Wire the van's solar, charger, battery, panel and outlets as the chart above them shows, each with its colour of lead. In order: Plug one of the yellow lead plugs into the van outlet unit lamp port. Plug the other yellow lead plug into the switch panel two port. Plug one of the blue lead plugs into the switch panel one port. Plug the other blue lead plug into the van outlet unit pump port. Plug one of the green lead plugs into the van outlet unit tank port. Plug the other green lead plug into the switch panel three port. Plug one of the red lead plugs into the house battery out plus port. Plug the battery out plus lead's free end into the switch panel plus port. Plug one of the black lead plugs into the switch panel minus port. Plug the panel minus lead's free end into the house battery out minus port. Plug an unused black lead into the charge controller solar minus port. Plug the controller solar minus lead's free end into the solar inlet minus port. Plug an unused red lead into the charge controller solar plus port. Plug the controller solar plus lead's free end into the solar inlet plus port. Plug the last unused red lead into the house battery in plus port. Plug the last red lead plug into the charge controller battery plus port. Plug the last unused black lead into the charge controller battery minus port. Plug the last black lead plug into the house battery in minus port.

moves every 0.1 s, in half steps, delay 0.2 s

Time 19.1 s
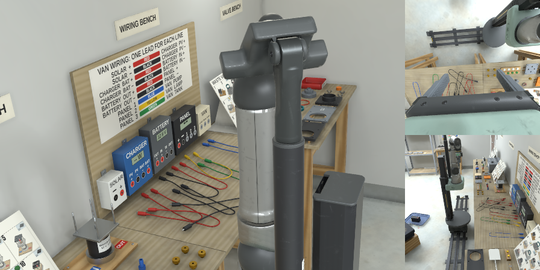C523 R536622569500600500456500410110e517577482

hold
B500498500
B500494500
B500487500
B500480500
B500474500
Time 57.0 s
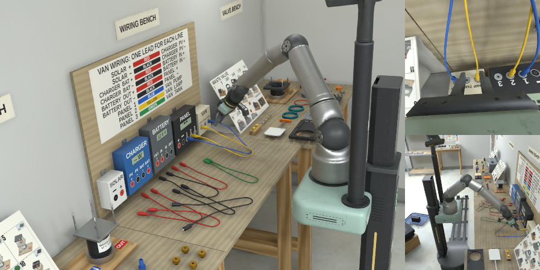C523 R496710769451582531446500416031e575606700

R503502397498510499500
R503500397498510499500
R501500396500510500500
R501502396500510500500
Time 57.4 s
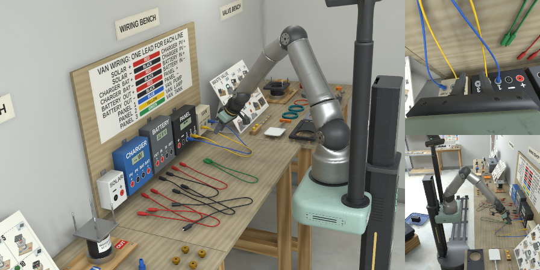C523 R497711749454582534441500420031e572598690

R503502397498510499500
R503500407498510499500
R501500422500508500500
R501502448
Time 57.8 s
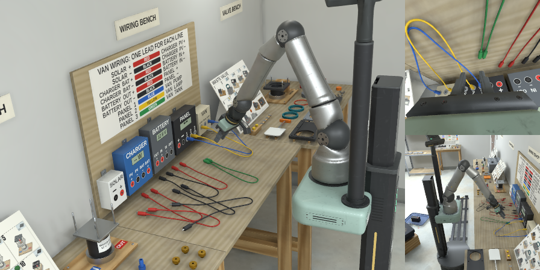C523 R498711726456582538434500424031e566590673

R503502478
hold
hold
hold
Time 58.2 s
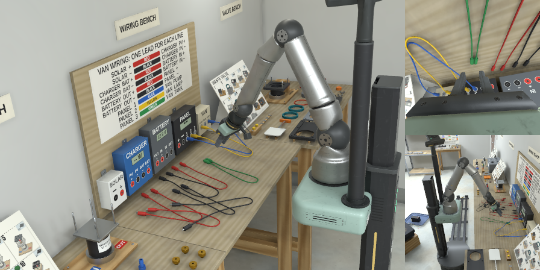C523 R498711717457581539432500426031e563588664

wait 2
R497500501
hold
R498500499
hold
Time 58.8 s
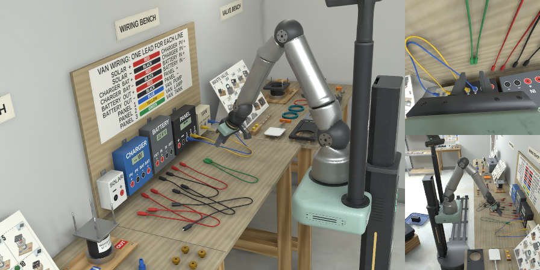C523 R497711717457582539433500426031e563588664

hold
R491522511500504500500
R478544524500506500500
R465562532501506498500
R464568534500508500500
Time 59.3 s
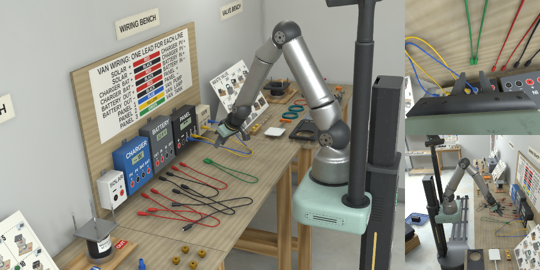C523 R496714719458582540431500427031e561589665

R462570533500506500500
R467564533500506500500
R474552526
R482538520
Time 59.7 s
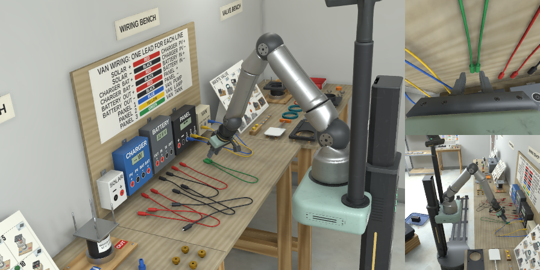C523 R488729726460582542428500431031e548600674

R491526513
R495526511501502498469
R500524512501502498500
R505528508
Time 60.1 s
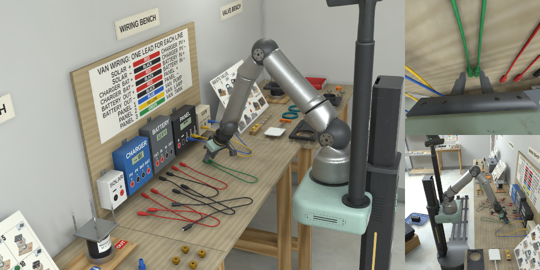C523 R484733728459581541428499431027e544606679

hold
hold
hold
R500500500
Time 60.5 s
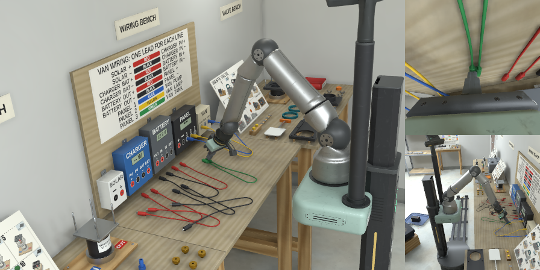C523 R485732730459581543427500432000e544606679

R507474493498502496516
R530462469499504497500
R552468446500506500500e533456464
R554484447500508500500e532466473
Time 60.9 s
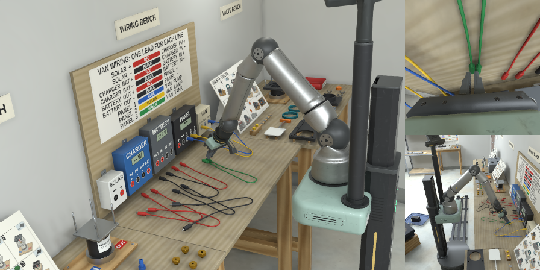C523 R486729728461582543426500432016e544604676

R544492457500506500500e521476478
R524496475e509488487
Re502496497
hold
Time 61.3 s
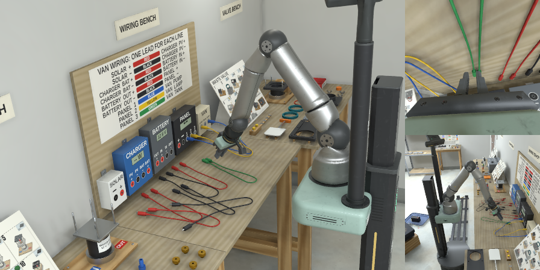C523 R496725718463582544423500436016e550596669

hold
R490524512500496500500
R481546526500492500500
R479550529500494500500
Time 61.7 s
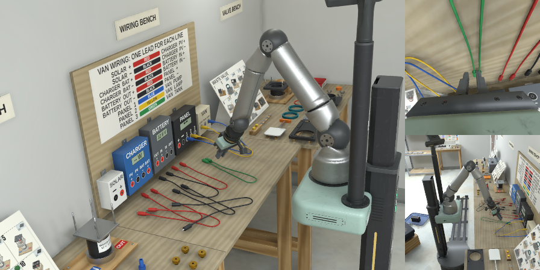C523 R496726718462582544424500435016e551596669

R482540520500496500500
R488524511
hold
hold
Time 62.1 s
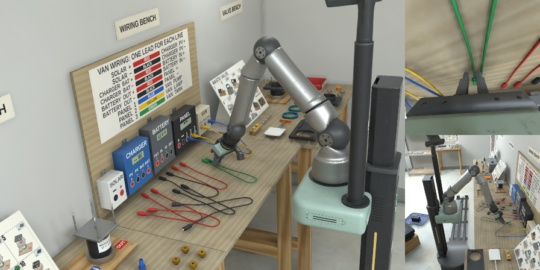C523 R492736723461582542427500432016e546604678

R500502500500500500484
hold
hold
hold
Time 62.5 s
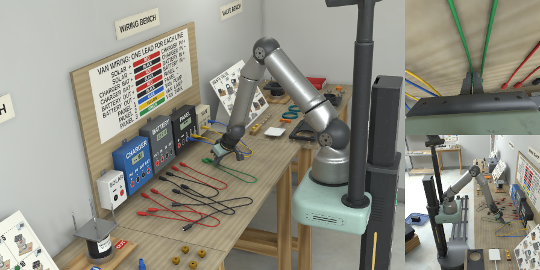C523 R492736723461582542427500432003e545605679

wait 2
R517498492
R535496482
R544496476
R544498476
